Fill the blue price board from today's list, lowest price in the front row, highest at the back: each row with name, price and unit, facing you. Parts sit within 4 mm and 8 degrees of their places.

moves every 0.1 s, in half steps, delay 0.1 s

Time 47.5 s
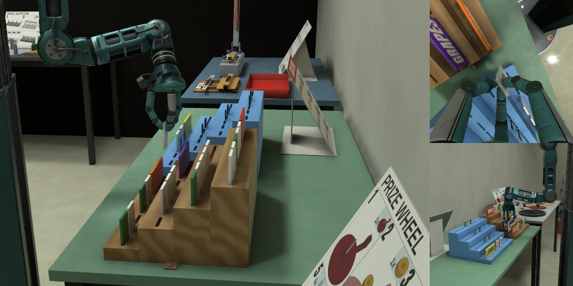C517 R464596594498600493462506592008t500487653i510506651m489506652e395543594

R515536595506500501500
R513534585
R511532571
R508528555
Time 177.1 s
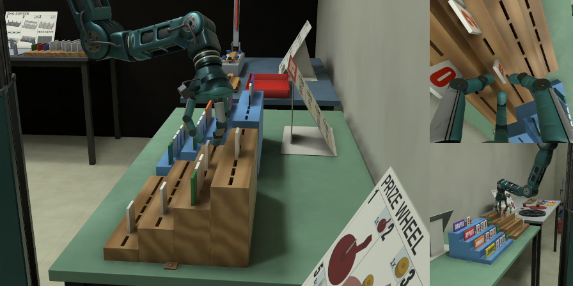C517 R492588534500600501462500592033t500475652i521512652m478512653e428538581

R495522488
hold
hold
R502500501
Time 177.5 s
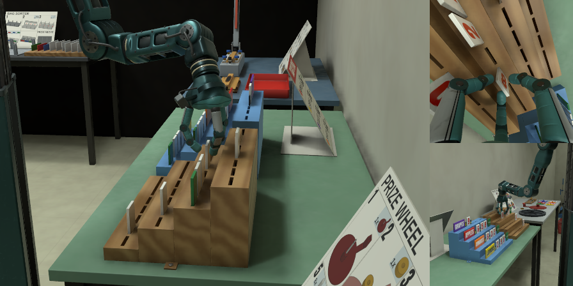C517 R492591532500600500462500592033t500475652i521512652m478512653e427538581

hold
hold
Rt500506502i495497501m505497501
Ri493496499
Rt500507500i493496498m505497500
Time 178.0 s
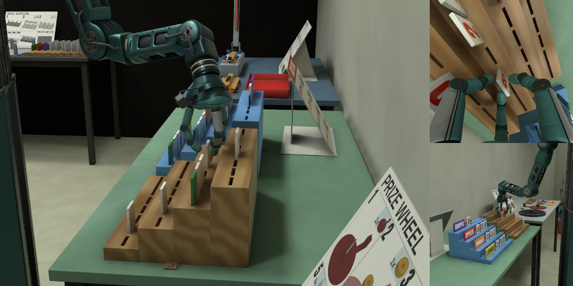C517 R492591532500600500462500592029t500478653i520511653m480512654e427538581

Rt500507499i491495497m507496499
Ri492496498
Ri493496498m504498499
Ri492496497
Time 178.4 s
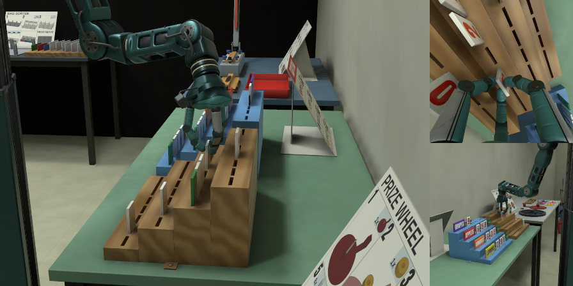C517 R492591532500600500462500592012t500485653i511506651m486508653e427538581

Rt500502499i492495496m503498498
Rm504498497
Rt500504498m505497497
Rm506497497
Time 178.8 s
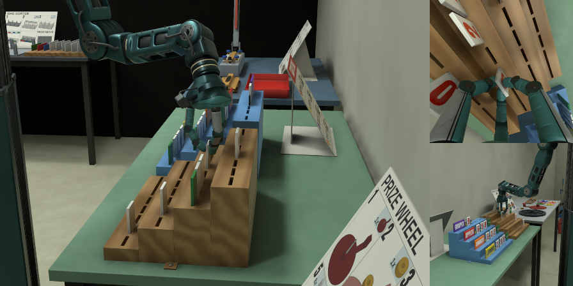C517 R492591532500600500462500592011t500485653i510506651m487508652e427538581

Rt500505497m507496497
R500496500
R500484500
R501468503
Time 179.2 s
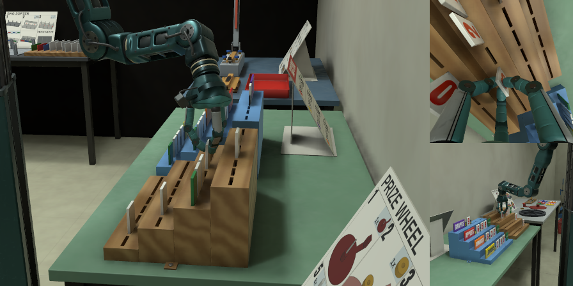C517 R492590532500600500462500592009t500486652i510506651m488507652e427538581

R504446511
R508430524
R517426547
R523432570
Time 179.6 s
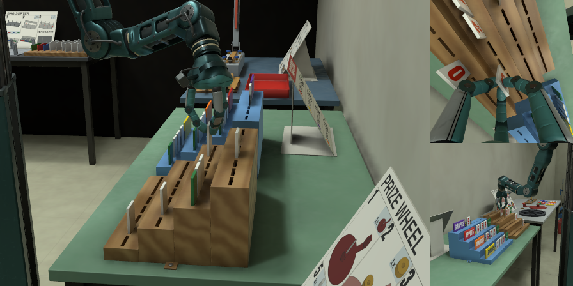C517 R493577537501600500462501592009t500487652i510506651m488507652e429537582

R528450590501498503500
R532468601
R533482607
R535488608
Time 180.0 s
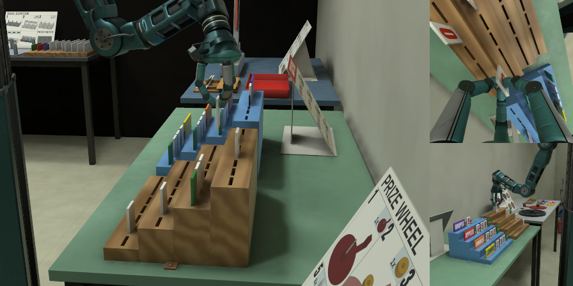C517 R500569557500600500461500592009t500487652i510506651m489507652e433537588

R533492607
R533494607
R533492607503500499500
R533492607
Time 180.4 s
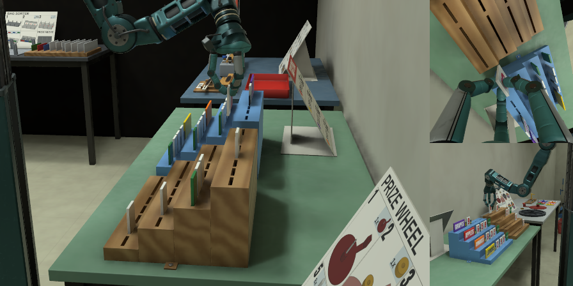C517 R507567579500600500461500592009t500487652i510506651m489507652e439535596

R533492608
R533492608
R535494608
R536498606500502500500
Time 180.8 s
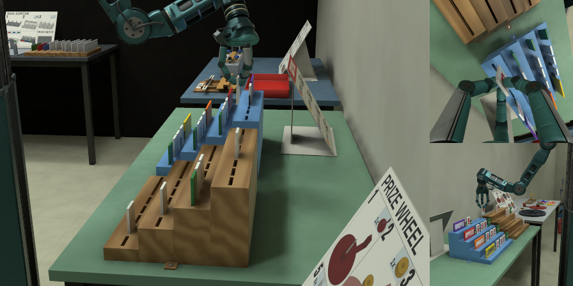C517 R514566602500600500461500592009t500487652i510506651m489507652e446530605

R533506599
R529514589
R524526568
R517532547
